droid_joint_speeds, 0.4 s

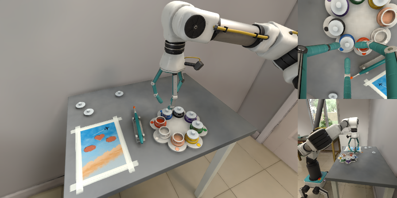R joints 140 34 -84 110 116 -101 -26, 614 -70 83, 0 1 -100, -27 96 0, 39, tips 0 -25 199, 23 13 200, -22 13 199. Torso joints 73. Base. Camera 244 170 441, 72 -31 -62, -39 -92 1

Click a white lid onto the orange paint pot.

[0.01, -0.04, 0.00, -0.02, 0.00, 0.00, 0.02, 0.78, 0.000, 0.000, 0.000, 0.000, 0.000, 0.000, 0.000, 0.000, 0.000, 0.000, -0.002, 0.174, 0.001]
